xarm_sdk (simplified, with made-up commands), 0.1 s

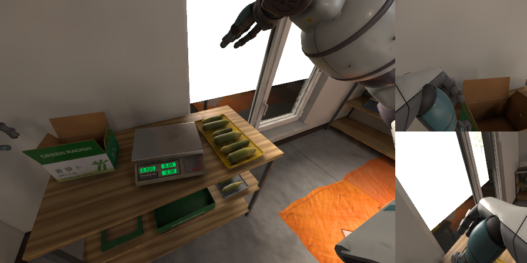R 631 -362 563, 69 30 -66, 42 -91 2, 42, tips 22 30 152, 30 89 154, 6 96 154. L 847 449 251, 6 -64 -77, -97 15 -20, 42, tips 22 -30 152, 30 -89 154, 6 -95 154. Base. Head -24 39. Camera 157 -35 653, 71 -32 -63, -41 -91 0
right.set_servo_cartesian([631.1, -361.9, 563.2, 177.8, -48.8, 26.4])
right.set_gripper_position(298)
right.move_thumb(21.7, 30.2, 151.9)
right.move_index(29.7, 88.8, 153.7)
right.move_middle(6.0, 95.7, 153.7)
left.set_servo_cartesian([847.0, 449.4, 251.2, -165.4, -37.6, -107.6])
left.set_gripper_position(298)
left.move_thumb(22.1, -30.2, 151.9)
left.move_index(29.6, -89.3, 153.7)
left.move_middle(6.0, -95.5, 153.7)
base.move(0.0, 0.0, 0.0)
head.move(-24.1, 39.4)

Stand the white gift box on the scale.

right.set_servo_cartesian([630.9, -361.8, 563.6, 177.9, -48.8, 26.4])
right.set_gripper_position(401)
right.move_thumb(21.4, 20.3, 153.4)
right.move_index(29.7, 96.7, 155.0)
left.set_servo_cartesian([862.6, 439.0, 225.7, -165.2, -37.2, -107.3])
left.set_gripper_position(407)
left.move_thumb(20.9, -18.7, 153.6)
left.move_index(29.7, -95.8, 154.9)
left.move_middle(6.0, -96.4, 154.3)
base.move(0.0, 0.1, 0.0)
head.move(-24.0, 39.2)
